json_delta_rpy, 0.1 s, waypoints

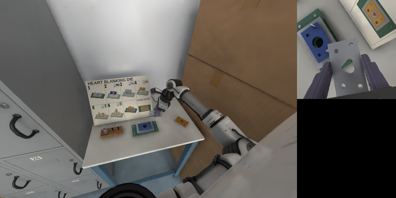R 623 -290 102, 21 33 -92, 81 -58 -3, 49. Base. Camera 246 -40 575, 69 -36 -63, -47 -89 0

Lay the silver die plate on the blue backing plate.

{"arm": {"position": {"x": -18.6, "y": 84.8, "z": -20.9}, "rotation": {"roll": 4.2, "pitch": -4.9, "yaw": 19.9}, "grip": 0.34}, "base": {"forward": -0.1, "left": 0.1, "turn_left": 0.0}}
